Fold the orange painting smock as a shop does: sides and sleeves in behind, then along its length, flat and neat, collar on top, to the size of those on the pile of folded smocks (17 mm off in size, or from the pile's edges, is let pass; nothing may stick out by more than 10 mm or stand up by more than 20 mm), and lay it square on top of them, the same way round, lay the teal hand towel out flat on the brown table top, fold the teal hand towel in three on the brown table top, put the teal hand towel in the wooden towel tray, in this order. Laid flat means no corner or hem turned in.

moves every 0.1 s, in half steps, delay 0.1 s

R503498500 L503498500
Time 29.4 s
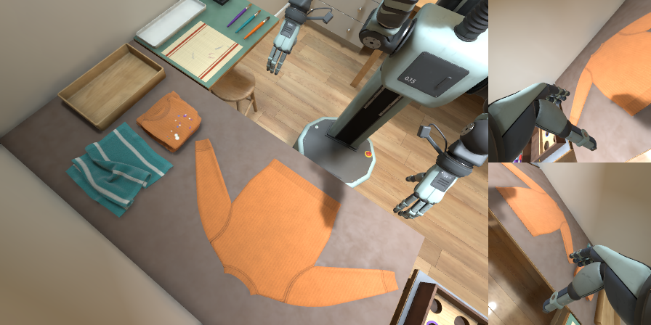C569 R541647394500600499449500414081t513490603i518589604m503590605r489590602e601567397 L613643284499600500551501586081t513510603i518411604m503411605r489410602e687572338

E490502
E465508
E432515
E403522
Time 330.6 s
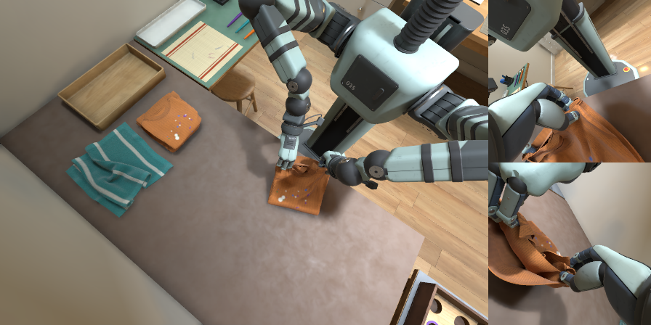C569 R547681321500599488484489402001t515537602i518551606m503549605r489545602e515599398 L581681314499599486488486402002t513465602i516450605m504451605r489456602e626581287

R480496494498476499500 L485496523500478500500
R480498494498478499500 L481498521500478500500
R482498495500478500500 L481498519500478500500
R483498494500478500500 L480498516500478500500
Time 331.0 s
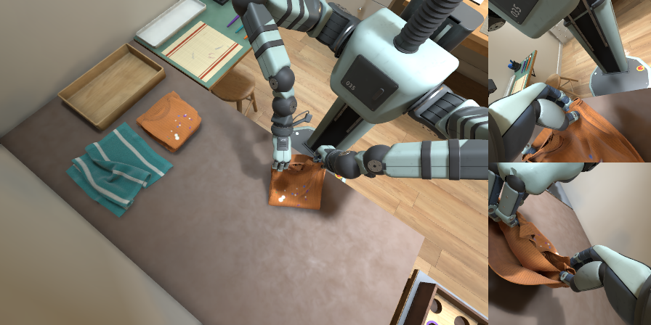C569 R542681320503599488502488401001t516537602i518551606m503549605r489545602e511604405 L577681319501599486505486401002t512465602i516451605m504451605r489456602e625581286

R484498492500480500500t500515493 L479498515500476500500t503484493
R485498490500480500500 L479500515499476502500
R485500490499480502500 L479500515499478502500
R485500490499482502500 L479500515500478500500
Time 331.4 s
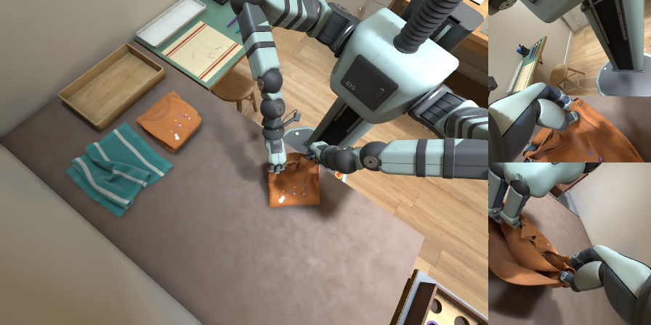C569 R538681318504599489518489402001t516537602i518551606m503549605r489545602e510606406 L572680322503599486523486404002t512465602i516451605m504451605r489456602e624582286

R482498491499482502500 L477498514500478500500
R483498489499482502500r500499500 L477498514499478502500
R486500489499482502500 L479500515499478502500
R487500487497482501500 L479500515500478500500
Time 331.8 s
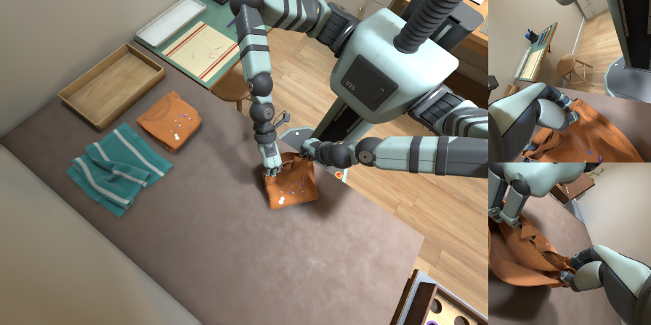C569 R534681315504599489531488406001t516537602i518551606m503549605r489545602e510607405 L567680325506599487539486409002t512465602i516451605m504451605r489456602e621583287

R490498486497482501500 L480498513500478500500
R490498486499482502500 L480498513500478500500e488508500
R491498485499480502500 L480498513501476503500m500507497
R494500484499480502500i499485494 L477500509501476503500
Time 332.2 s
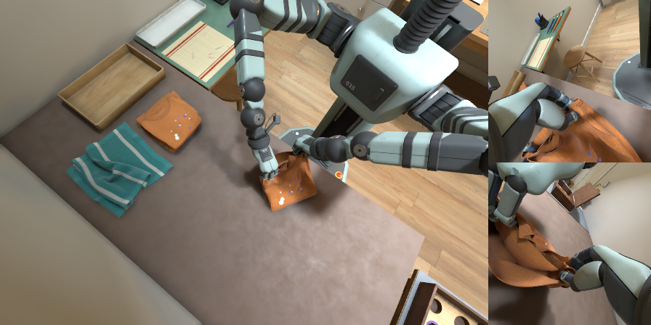C569 R531681312505599489544487411001t516537602i518551606m503549605r489544602e510608402 L562680328508599488553486417002t511465602i517451605m504451605r489456602e618584287

R494500484499482502500 L478500507500478500500
R494498484500482500500 L478498505500478500500
R492498483498482499500 L478498505500478500500r500501500
R494498484497480501500 L477498502500478500500
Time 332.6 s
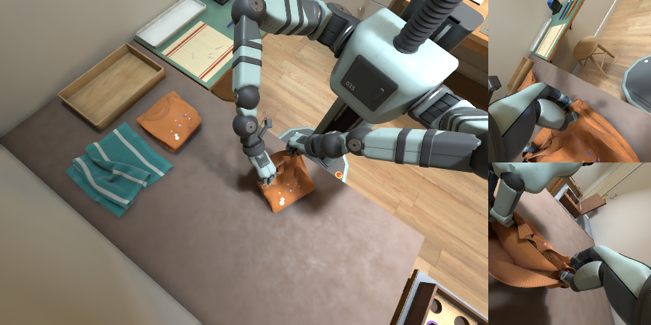C569 R528681308507599489558487420001t516537602i518551606m503549605r489544602e512609395 L556680330510599490569486429002t511465602i517451605m503451605r489456602e615584289

R494500484499480502500 L476500501499478502500
R496500483499482502500 L477500499499478502500
R498498484497484501500 L479498499500480500500
R499498487497486501500 L481498500500482500500t504483493
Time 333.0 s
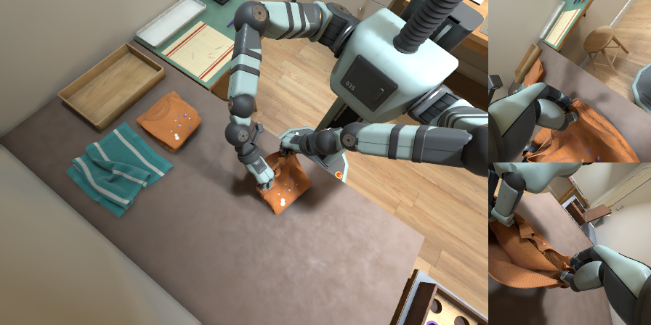C569 R527682304507599489568487428000t517537602i518551606m503549605r489544602e514610390 L551681330511599492579486440002t511465602i517451605m503451605r489457602e613584291

R499498490499488502500 L484498499500486500500
R500498493500492500500 L491498499500490500500i500512496
R502498494500496500500 L496500500
L499500502499498502500i500513495
